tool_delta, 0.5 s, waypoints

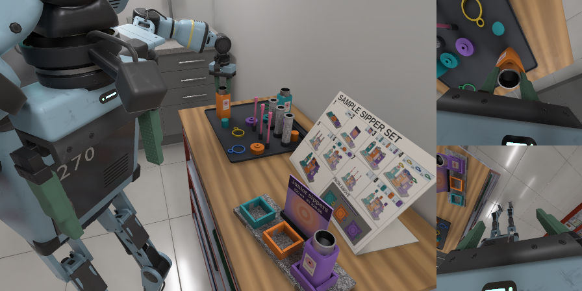R -112 200 219, 0 100 0, -47 0 -88, 110. L 9 516 1176, 1 100 -1, -88 1 48, 43. Base. Camera 658, -1 57 82, 100 2 0

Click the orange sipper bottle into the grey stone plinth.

L512469462500500504490 B500500500
